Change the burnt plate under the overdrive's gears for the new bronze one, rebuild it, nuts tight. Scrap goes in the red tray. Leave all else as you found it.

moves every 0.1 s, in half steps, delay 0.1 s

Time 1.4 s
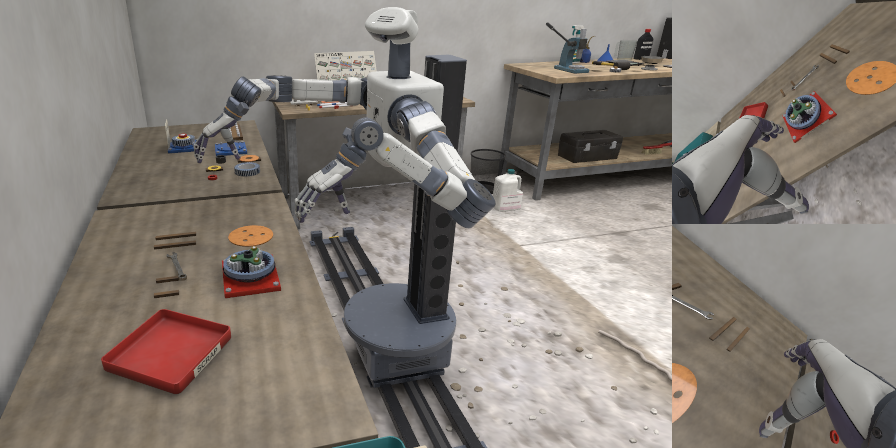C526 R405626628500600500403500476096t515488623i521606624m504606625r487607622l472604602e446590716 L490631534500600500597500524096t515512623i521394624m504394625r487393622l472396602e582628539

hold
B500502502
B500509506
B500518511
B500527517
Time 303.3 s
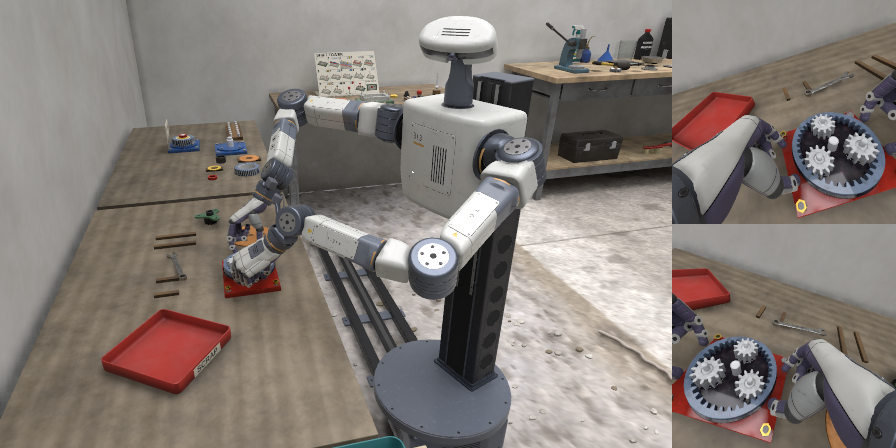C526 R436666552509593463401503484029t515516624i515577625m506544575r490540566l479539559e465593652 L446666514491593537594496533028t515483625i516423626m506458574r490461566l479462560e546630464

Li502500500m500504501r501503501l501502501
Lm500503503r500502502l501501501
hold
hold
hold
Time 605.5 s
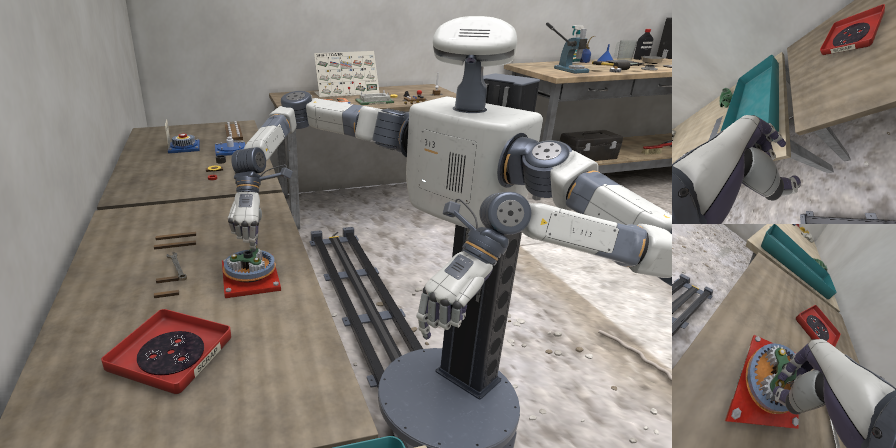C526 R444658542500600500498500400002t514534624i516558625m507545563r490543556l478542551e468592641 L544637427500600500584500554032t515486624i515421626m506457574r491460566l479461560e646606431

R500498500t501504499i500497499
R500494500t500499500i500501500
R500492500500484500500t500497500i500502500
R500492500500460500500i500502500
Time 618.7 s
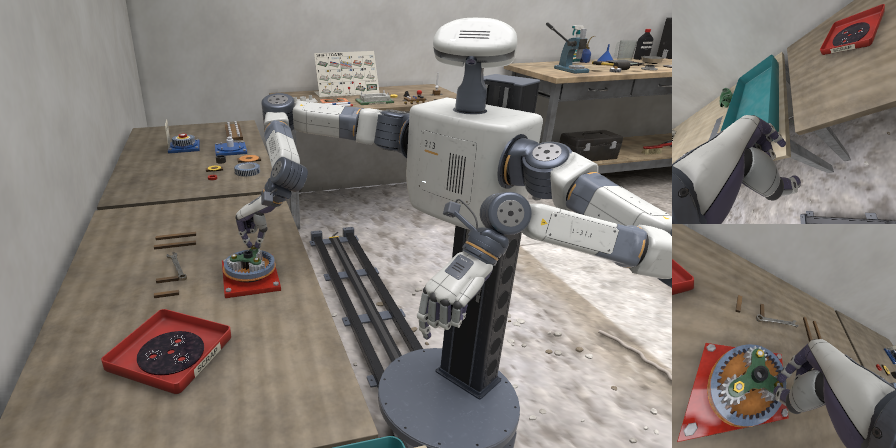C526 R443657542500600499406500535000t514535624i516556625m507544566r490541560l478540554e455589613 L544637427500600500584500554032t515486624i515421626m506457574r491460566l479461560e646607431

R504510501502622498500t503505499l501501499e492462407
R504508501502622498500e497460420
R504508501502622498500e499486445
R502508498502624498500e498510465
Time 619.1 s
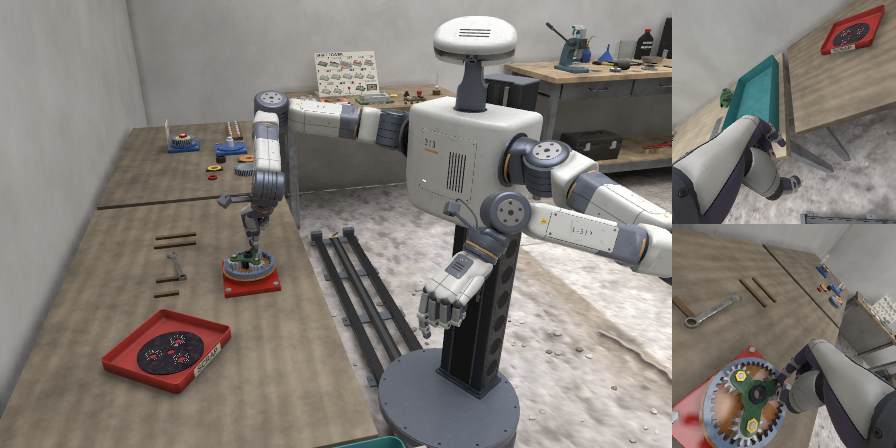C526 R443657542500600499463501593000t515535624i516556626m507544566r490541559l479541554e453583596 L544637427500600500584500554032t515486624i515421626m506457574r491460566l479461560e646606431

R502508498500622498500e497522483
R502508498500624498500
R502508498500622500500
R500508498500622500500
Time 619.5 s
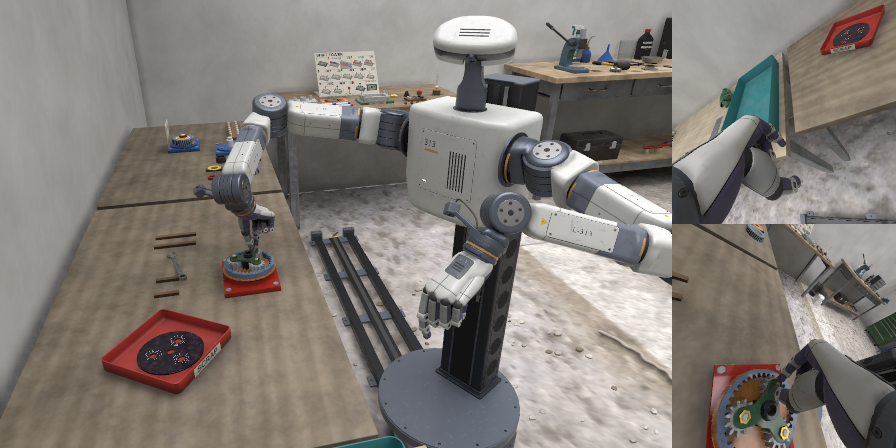C526 R444657542500600500544500590000t516535624i516556626m507544566r490541559l479541554e453585592 L544637427500600500584500554032t515486624i515421626m506457574r491460566l479461560e646606431

R500508498500624498500
R498508498498624498500e505512566
R498508498498624500500e510512583
R498508500500624500500
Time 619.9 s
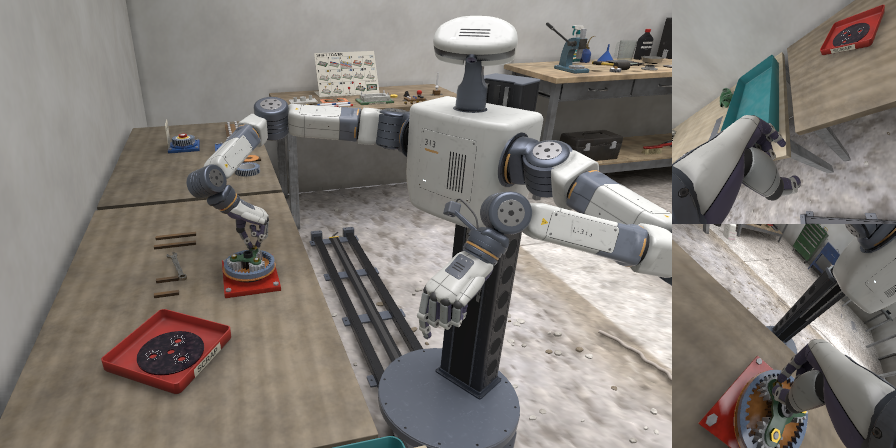C526 R444657542500600500596500528000t516535624i516556625m507544566r490541559l479541554e453589601 L544637427500600500584500554032t515486624i515421626m506457574r491460566l479461560e646606431

R498508500500624498500
R498508500498624498500
R498508500498624500500
R498508502498618500500
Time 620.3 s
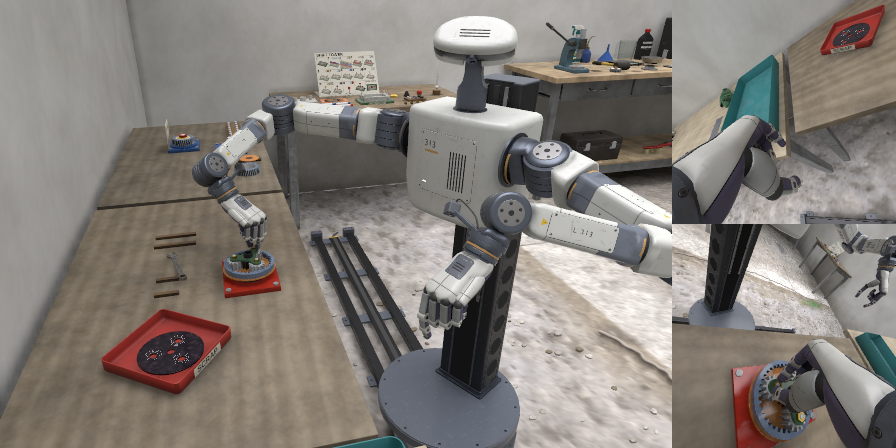C526 R444657541500600501585501448000t516535624i516556625m507544566r490541559l479541554e457590620 L544637427500600500584500554032t515486624i515421626m506457574r491460566l479461560e646606431

R498508502500612500500
R498508502500604500500
R499510504498588500500
R499508504498562500500
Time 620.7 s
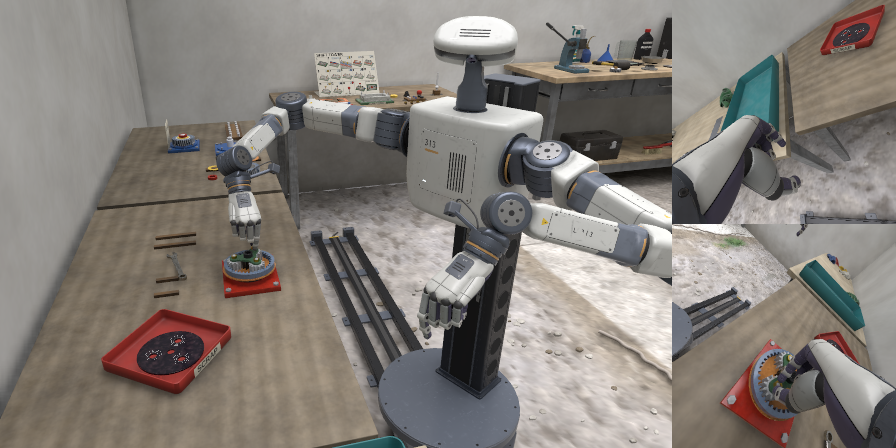C526 R444657541500600501526501403000t515535624i516556625m507544566r490541559l479541554e465592636 L544637427500600500584500554032t515486624i515421626m506457574r491460566l479461560e646606431

R500508502498534500500
hold
hold
hold
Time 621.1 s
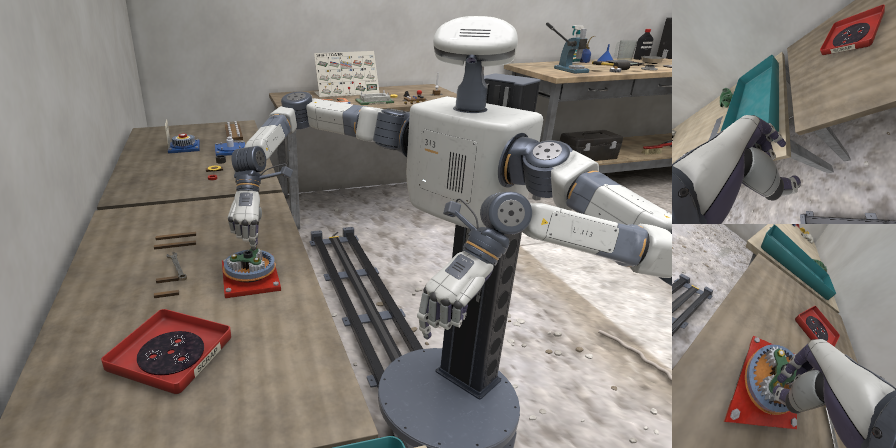C526 R444657541500600500498500400000t515535624i516556625m507544566r490541559l479541554e468593641 L544637427500600500584500554032t515486624i515421626m506457574r491460566l479461560e646606431

R500504502t501503499i501496499
R500502502502496498500t500501500i500499500
R500500502502476498500t500498500i500502500
R500498502500452500500t500496500i499503499
R500496502500424500500t500496500i499503499
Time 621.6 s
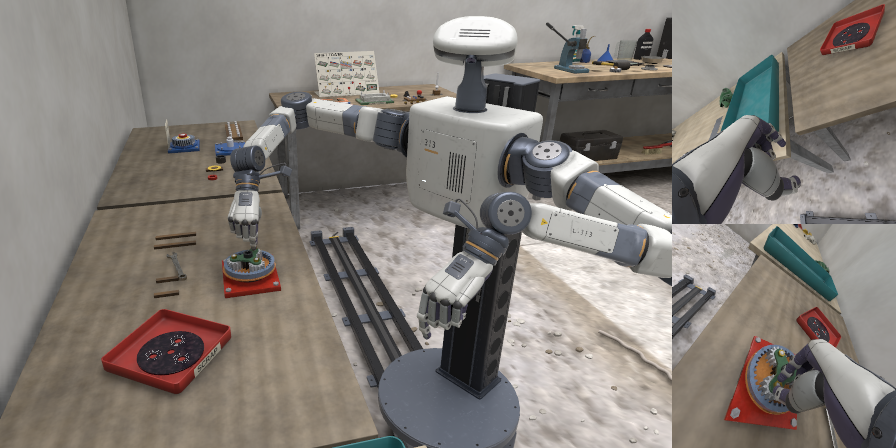C526 R444657542500600500503500400001t515535624i516558626m507544566r490541559l479541554e468593640 L544637427500600500584500554032t515486624i515421626m506457574r491460566l479461560e646606431

R500494500500404500500t500498500i500502500
R500494498500388500500i500501500
R500498498498382500500i500503500m500500502r500500502l500499502
R500500498500378500500m500501504r500501503
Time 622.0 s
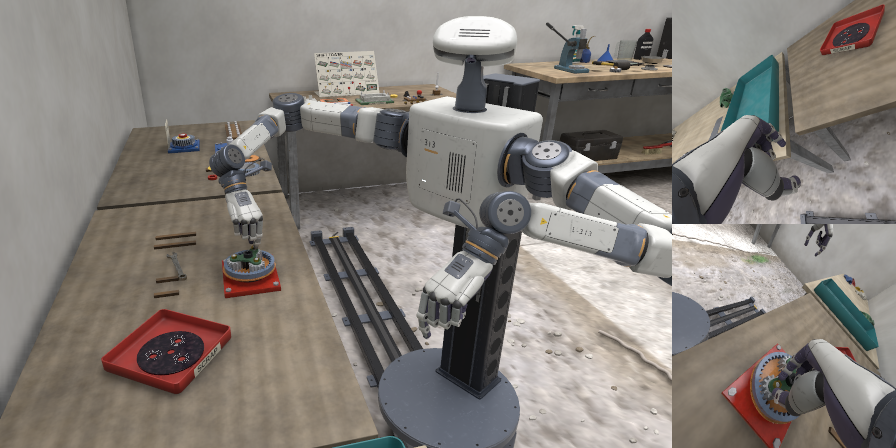C526 R444656542500600500560501420006t515532624i516560625m507544566r490541559l479541554e462592630 L544637427500600500584500554032t515486624i515421626m506457574r491460566l479461560e646606431

R500500498500378500500t500499500r500500504e464494392
R500500498502376500500m500500502l500500502e471480387
R500500500502378500500m499500502r500500502
R500500500502378500500m499500502r500500502l500500502
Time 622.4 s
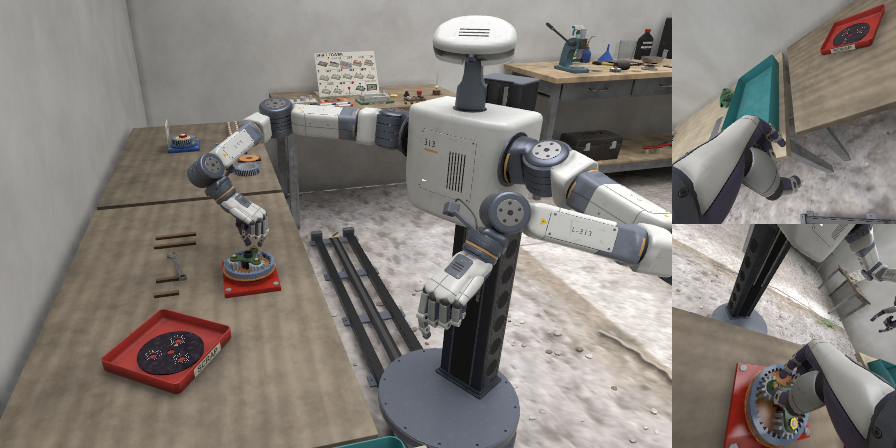C526 R444656542500600499599500490008t515531624i516563625m507545570r490541563l478540556e454591610 L544637427500600500584500554032t515486624i515421626m506457574r491460566l479461560e646605431

R500500502502378500500m500500502l500500502
R498500502502378502500m500500502r500499501e498478441
R498500500500378502500r500499501e503456450
R498498500500378502500l501499501e504452462
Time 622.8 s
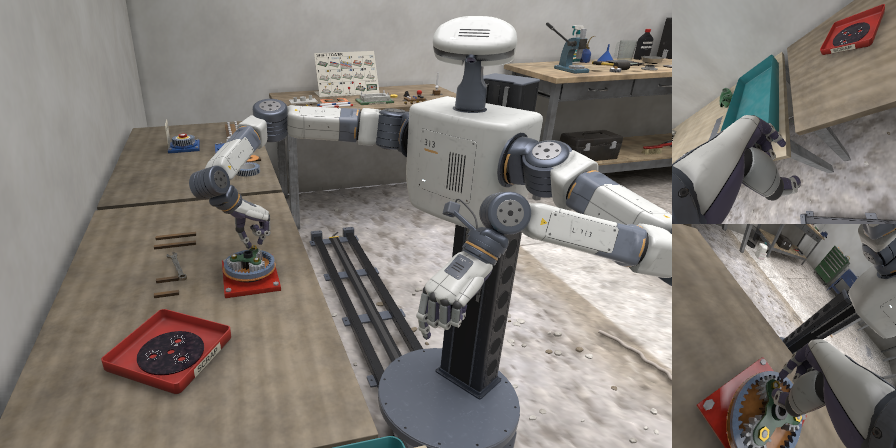C526 R444656542501600499575500566008t515531624i516563625m506544572r490541565l478540558e453588595 L544637427500600500584500554032t515486624i515421626m506457574r491460566l479461560e646606431

R500498502502376502500m500499501
R500498502502378502500
R500500502500380500500e505476521
R500500500500380500500
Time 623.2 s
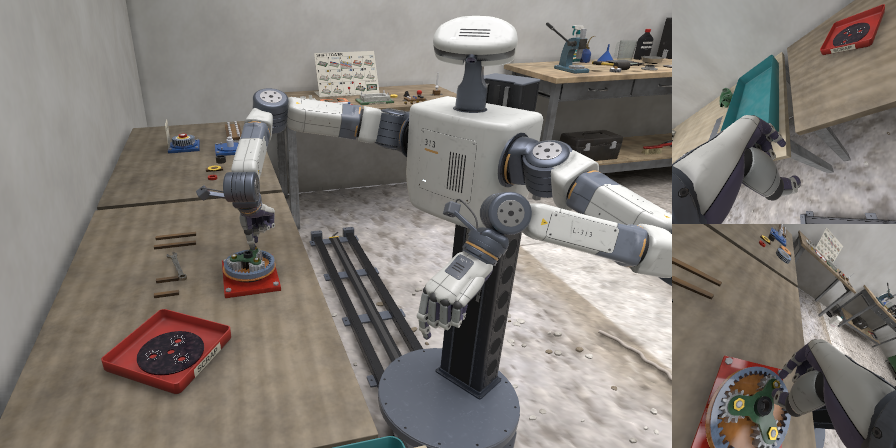C526 R444655542500600500500500600008t515531624i516563625m506544574r490540566l479539559e453581591 L544637427500600500584500554032t515486624i515421626m506457574r491460566l479461560e646606431

R500500500500378500500
R500500500500380500500
R500500502500380500500
R500500500500380500500e516520606
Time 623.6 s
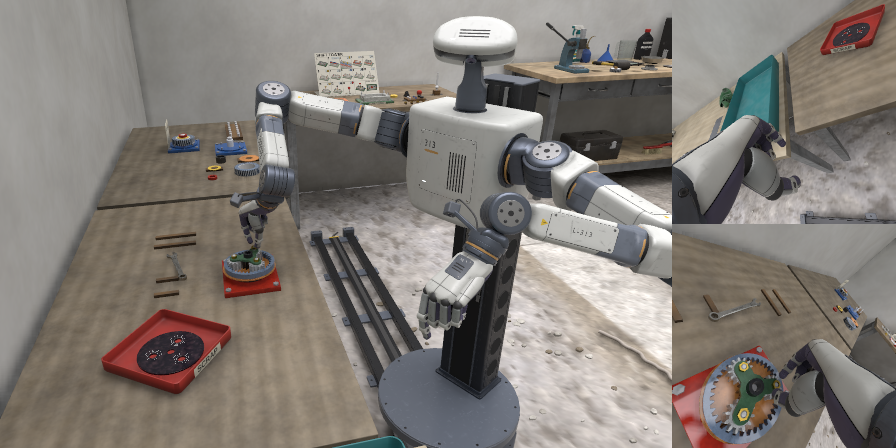C526 R444655542500600500427500568008t515531624i516563625m506544574r490540566l479539559e454578601 L544637427500600500584500554032t515486624i515421626m506457574r491460566l479461560e646606431

R500500500500380500500e525544626
R498500500500380500500
R498500502498380500500
R498500502498388500500
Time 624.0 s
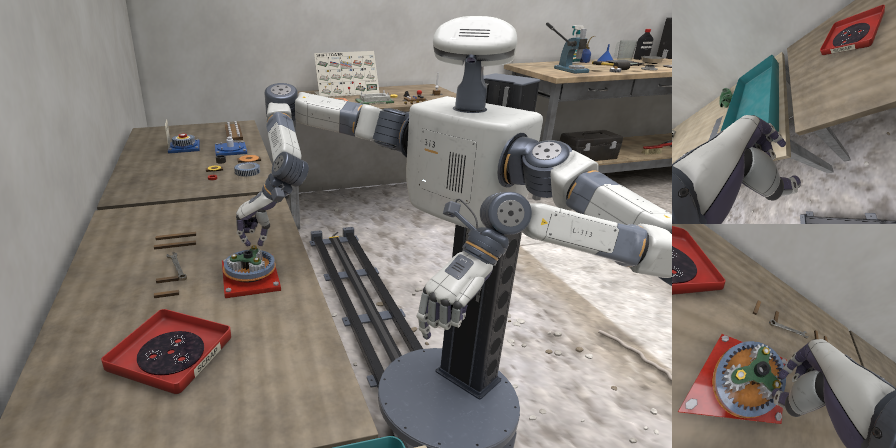C526 R444655542501600501400501492008t515531624i516563625m506544574r490540566l479539559e459584623 L544637427500600500584500554032t515486624i515421626m506457574r491460566l479461560e646606431

R498502502498396500500
R498504500498408500500
R496504499498422500500
R496504499498440500500
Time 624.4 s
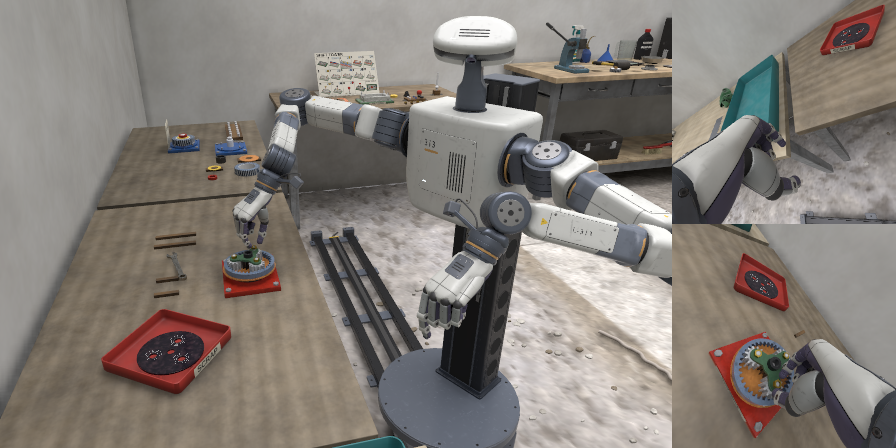C526 R444656542500600501430501428008t515531624i516563625m506544574r490540566l479539559e468590640 L544637427500600500584500554032t515486624i515421626m506457574r491460566l479461560e646606431

R498502500498466500500
hold
hold
R498500502500500500500t500501500i500499500
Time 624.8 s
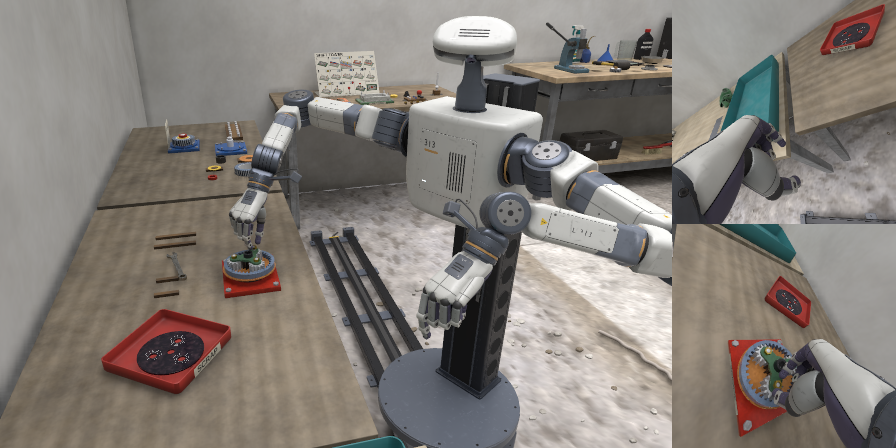C526 R444656542500600500453500412008t515531624i516563625m506544574r490540566l479539559e470591643 L544637427500600500584500554032t515486624i515421626m506457574r491460566l479461560e646606431

Rt500503500i500496500
hold
Rt500503500i500496500
Rt500503500i500496500
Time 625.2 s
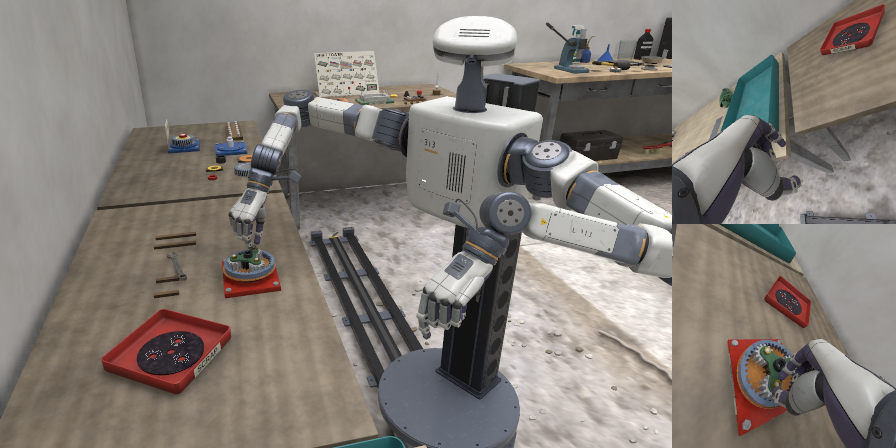C526 R443656542500600500453500412004t515533624i516560625m506543574r490540566l479539559e470592643 L544637427500600500584500554032t515486624i515421626m506457574r491460566l479461560e646606431

hold
Rt500503500
Rt500501500i500497499
Rt500505499i501493498m500500498r500500498l500500498
Rt501508498i502490497m500500497r500500497
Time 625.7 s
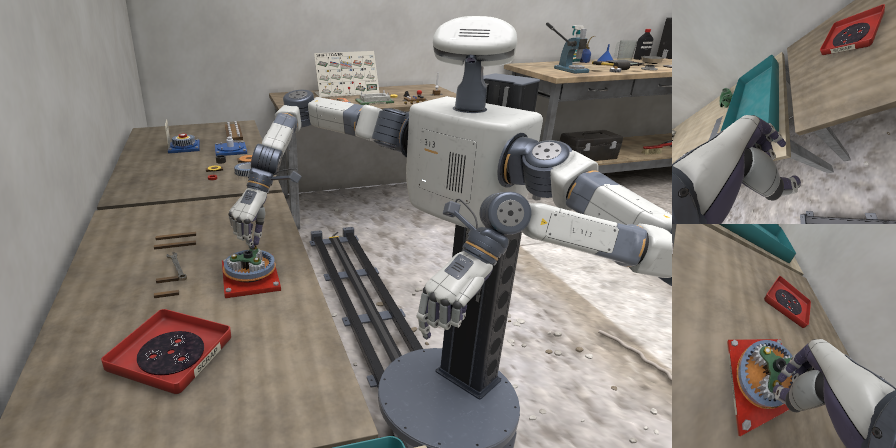C526 R443656542500600500453500412000t515537624i516557625m506543574r490540566l479539559e470592643 L544637427500600500584500554032t515486624i515421626m506457574r491460566l479461560e646606431

Rm500500497l501500497
Rm500500497r500500497
Rm500500497r500500497l501501498
R502502500t500502499i501495498m500500497r500500497l500500498
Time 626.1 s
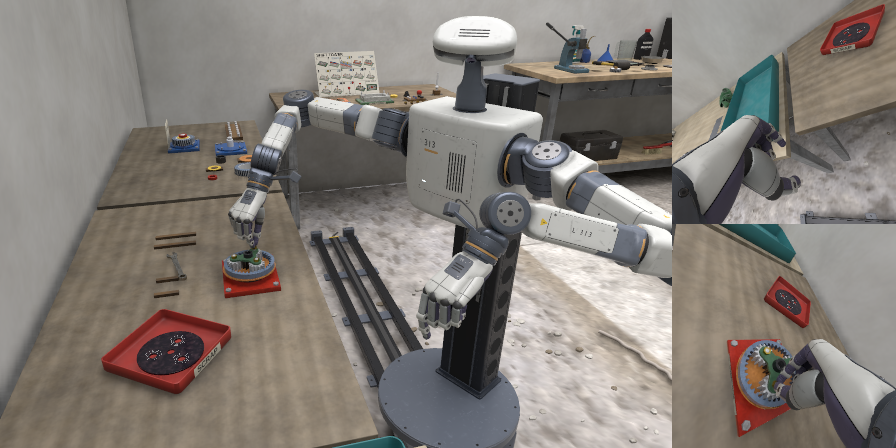C526 R443656542500600500453500412000t516541623i517553625m506544570r490540563l479539556e470591643 L544637427500600500584500554032t515486624i515421626m506457574r491460566l479461560e646606431

R502504500t500501499m500500497r500500497l500500498
R502508500i500496498m500500497l500500498
R502512500m500500497r500501498l500501498
R502514502500516498500t500504499i500494498r500501498
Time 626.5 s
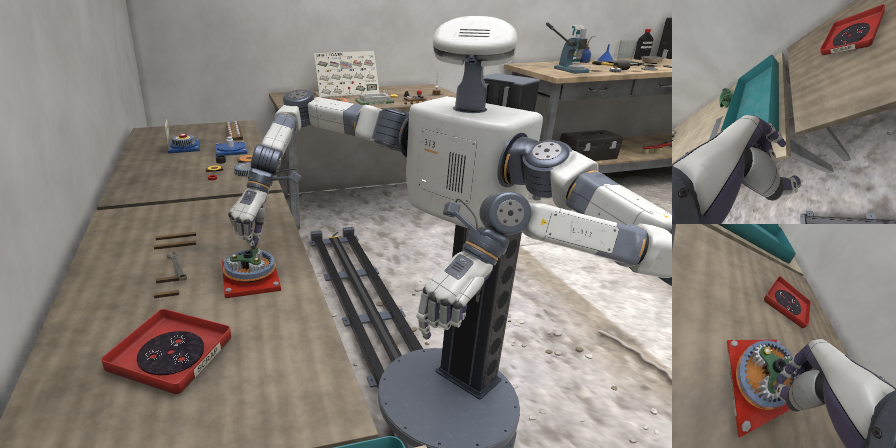C526 R443656541500600500453500412000t515540623i517553624m506544566r490540559l479540553e470591643 L544637427500600500584500554032t515486624i515421626m506457574r491460566l479461560e646606431

R502514502500540498500i501494498m500501498l500501499
R502514502502566498500m500501498r499501498l500501499
R500514502502586498500l500501499e472506463
R499514504502602498500r500501499l500501499e460506438
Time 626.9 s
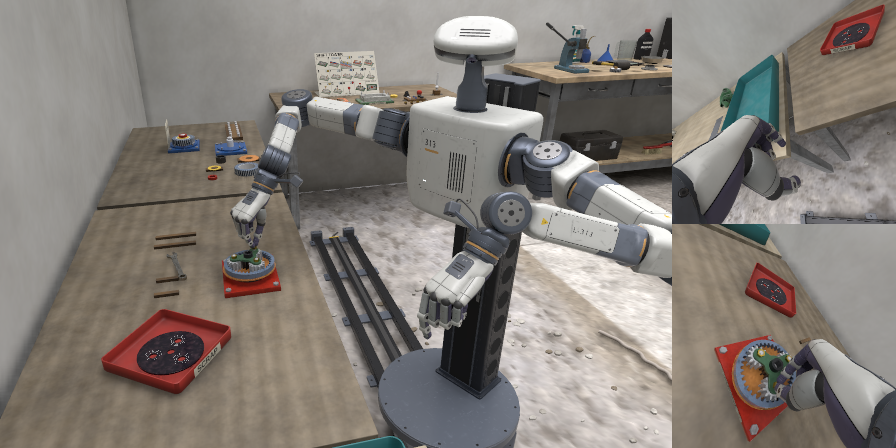C526 R443656541500600500429500430000t514540623i517552624m506545564r490541557l478541552e468591641 L544637427500600500584500554032t515486624i515421626m506457574r491460566l479461560e646606431

R499514504500614498500r500502499
R502514502500620500500
R502514502502624500500e448488375
R502514502502624498500e458490377
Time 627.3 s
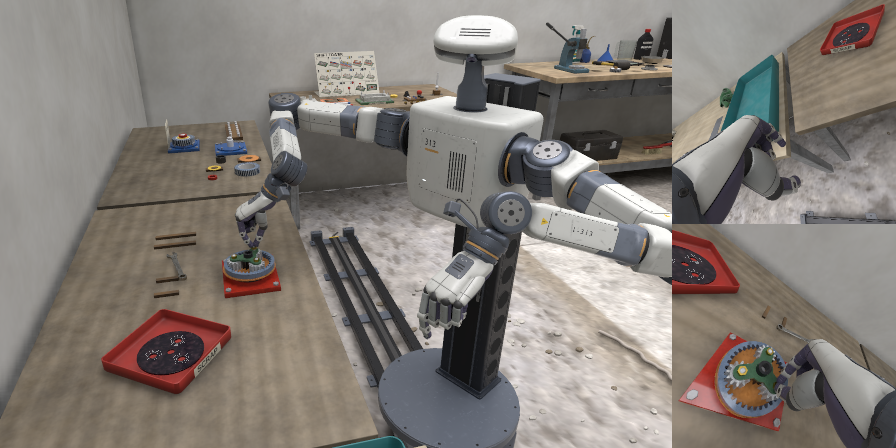C526 R443656542500600499400500499000t514540623i517552624m506545563r490543556l478542551e460591627 L544637428500600500584500554032t515486624i515421626m506457574r491460566l479461560e646606431

R502514502502622498500e469494383
R504514503502622498500e480488393 Le500500500
R504514501502622498500e489466399
R504514501502622498500e497462412
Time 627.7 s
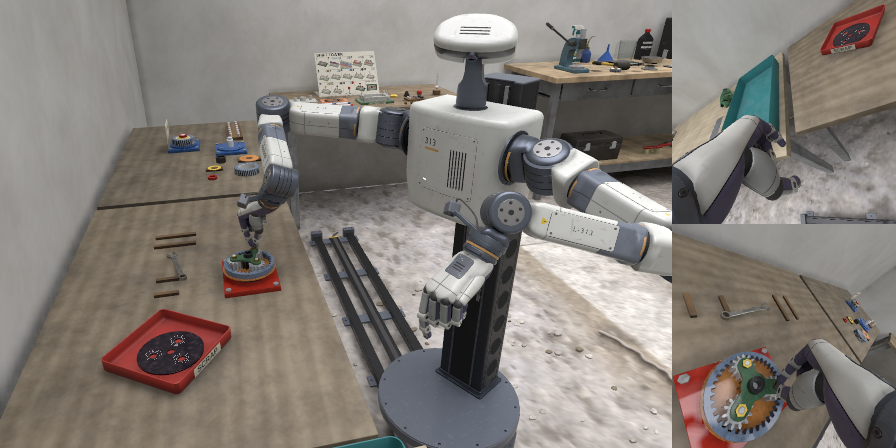C526 R443656542499600499432500573000t514540623i517552624m506545563r490543556l478542551e453588605 L544637428500600500584500554032t515486624i515421626m506457574r491460566l479461560e646605431

R502514498500624498500e499482437
R502514498500624498500e498518467
R502514498498624498500e496534487
R502514498500622498500e498530502
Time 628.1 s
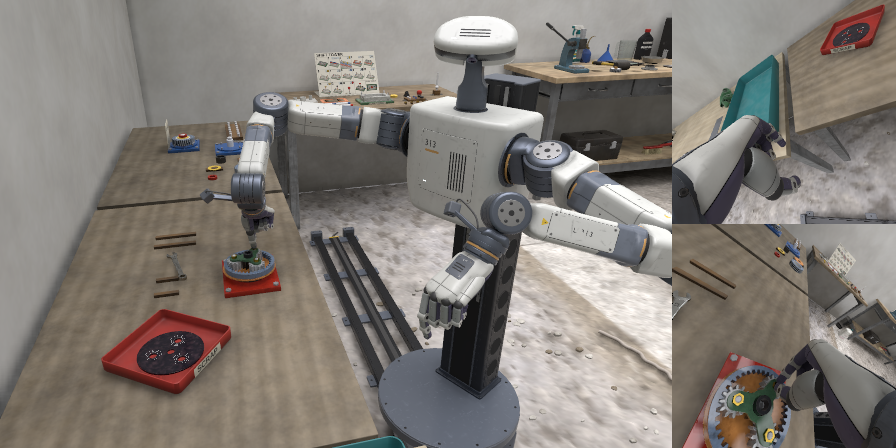C526 R444656542499600500508500600000t515540623i517552624m506545563r490543556l478542551e453584592 L544637427500600500584500554032t515486624i515421626m506457574r491460566l479461560e646606431

R500514498500624498500e499522516
R500514498500624498500e499522528
R500514498498624500500e500520547
R498514498498624500500e504514562
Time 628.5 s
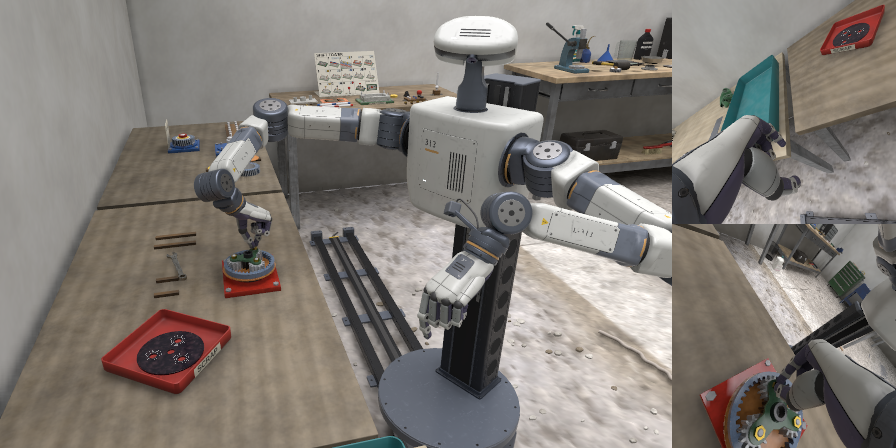C526 R444656542500600500579500562000t515540623i517552624m506545563r490543556l478542551e452588595 L544637427500600500584500554032t515486624i515421626m506457574r491460566l479461560e646606431

R498514498500624500500
R498514498500624500500
R496514499500622500500
R496514499498624500500
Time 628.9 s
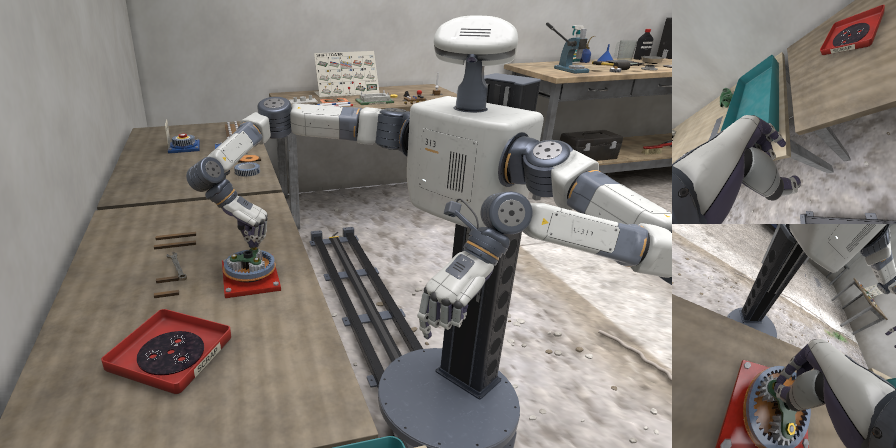C526 R444657541499600500599501483000t514539623i517551624m506545563r490543556l478542551e454590608 L545637427500600500584500554032t515486624i515421626m506457574r491460566l479461560e646606431

R496514501498624500500
R496514501498622498500
R495514503500616498500
R497514504500608498500
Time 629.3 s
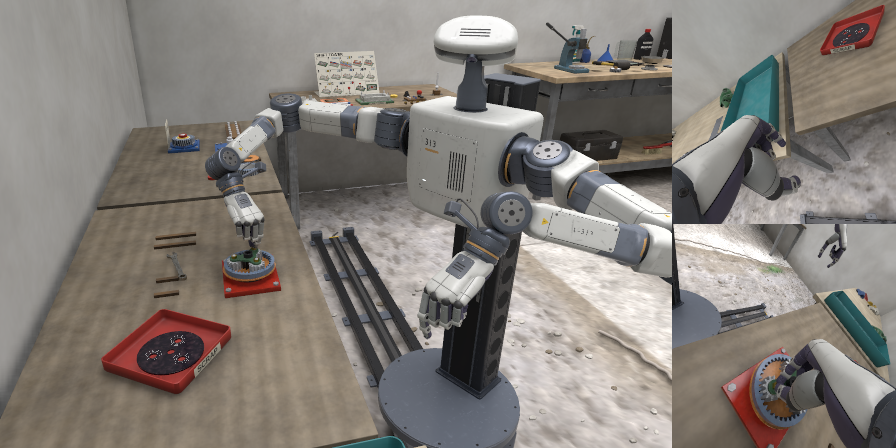C526 R444657541500600500555500416000t514540623i517551624m506545563r490543556l478542551e461592628 L545637427500600500584500554032t515486624i515421626m506457574r491460566l479461560e646606431

R497514504500590500500
R499514506498570500500
R499514504500540500500
R499514504500518498500
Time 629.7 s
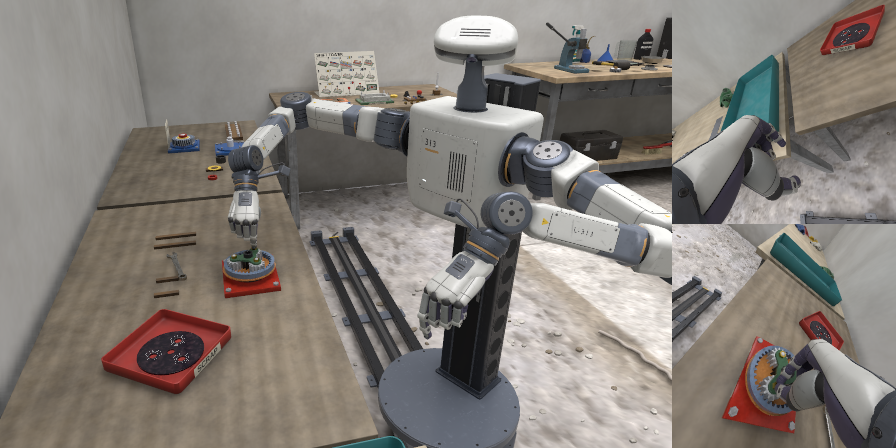C526 R443657541500600500502500400000t514540623i517551624m506545563r490543556l478542551e467593640 L545637427500600500584500554032t515486624i515421626m506457574r491460566l479461560e646606431

hold
hold
R499510504t502503499i501497499r500500501
R499506504502496500500t502498500i500503500m500499504r500499502l500500502
R499504504502478500500t501493501i498509501m500499509r500499505l501497505
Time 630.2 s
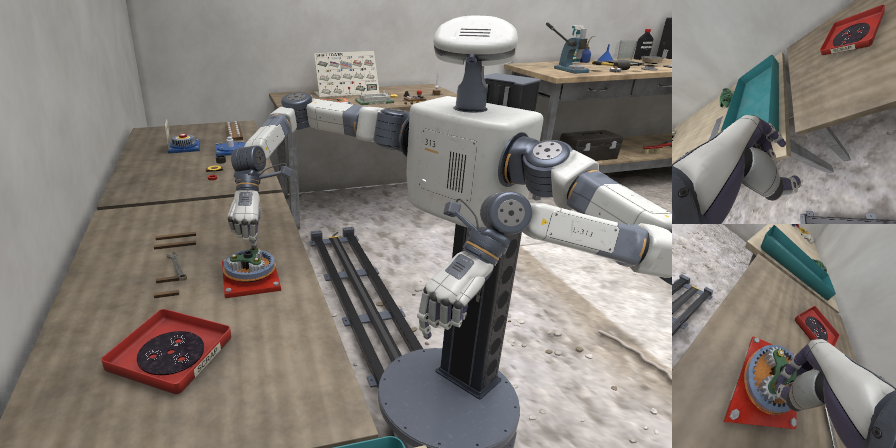C526 R443657541500600500498500400000t514540623i517552624m506545563r490543556l478542551e468593641 L544637427500600500584500554032t515486624i515421626m506457574r491460566l479461560e646606431

R500500502502454500500t500491502i498511502m500499506r500498505l501498504
R500498500500424500500t500491502i498511502m500500503l500499503
R500496498500402500500t500496501i498509502m500500502r500500502l500500502
R500496498498388498500i499502500r500500502
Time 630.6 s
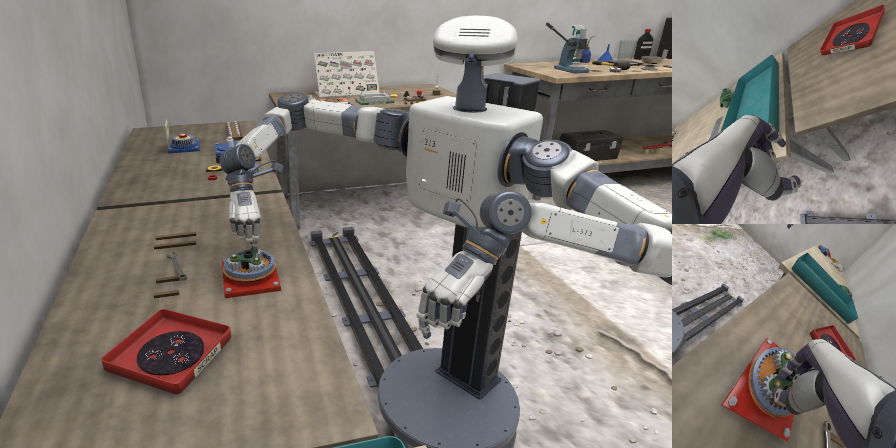C526 R443656542499600501534501406007t515531625i515563625m506544570r490541562l478540556e466593637 L544637428500600500584500554032t515486624i515421626m506457574r491460566l479461560e646606431

R500496498500382498500i500499500m500500502r500500502l500500502
R500498498500378500500m500500502r500500502e456494391
R500500498500378500500r500500502l500500502
R500498500500378500500l501500501e472484394
